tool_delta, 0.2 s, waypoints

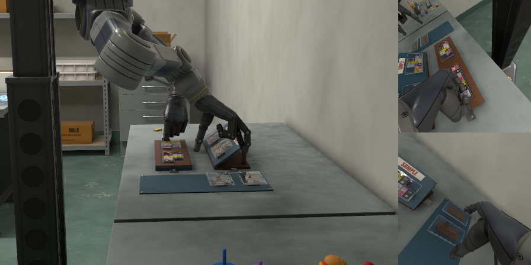R 54 312 1413, 0 100 0, 100 0 9, 96, tips 15 -12 123, 23 104 125, 7 106 125, -10 41 66, -21 39 59. L -108 381 1842, -21 96 19, -7 -21 98, 4, tips 17 -33 107, 18 -59 108, 7 -44 64, -10 -42 58, -21 -41 52. Base. Camera 407, 0 19 98, 100 0 0

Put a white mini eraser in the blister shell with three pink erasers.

R500500500t500500500i500501500m500500500r500500500l500500500 L498500502500499500496t500497498i500504498m500500500r500500501l500500500
